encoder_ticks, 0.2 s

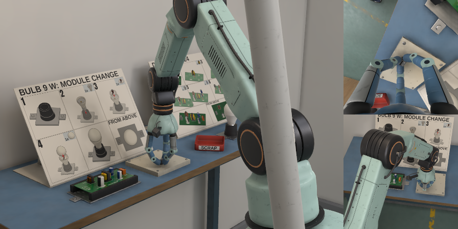R joints 44 33 98 10 43 -30, 352 -360 37, 0 0 -100, 93 -35 0, 9, tips 0 -7 145, 14 7 146, -13 7 146. Torso joints 215. Camera -195 1038 607, 34 -90 -27, -94 -35 0
2544,2422,3160,2165,2533,1707,9,0,-7,145,14,7,146,-13,7,146,215

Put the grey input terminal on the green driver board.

2545,2401,3157,2160,2556,1717,0,0,-1,142,3,3,141,-3,3,141,215
